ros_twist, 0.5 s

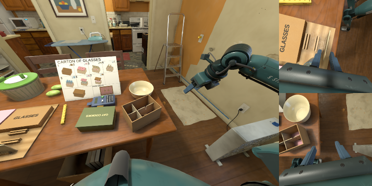R 439 -337 979, 41 9 -91, 22 -97 0, 62. L 371 624 882, 1 -35 -94, -100 -1 0, 27. Base. Head -9 40. Camera 113 -14 1267, 76 -12 -64, -16 -99 0

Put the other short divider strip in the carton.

right_twist: {linear: {x: 0.000, y: 0.000, z: 0.000}, angular: {x: 0.00, y: 0.00, z: 0.00}}
right_gripper: {position: 0.062}
left_twist: {linear: {x: -0.002, y: -0.013, z: -0.083}, angular: {x: 0.00, y: 0.00, z: 0.00}}
left_gripper: {position: 0.027}
cmd_vel: {linear: {x: 0.000, y: 0.000}, angular: {z: 0.000}}
head: {pan: 0.00, tilt: 0.00}
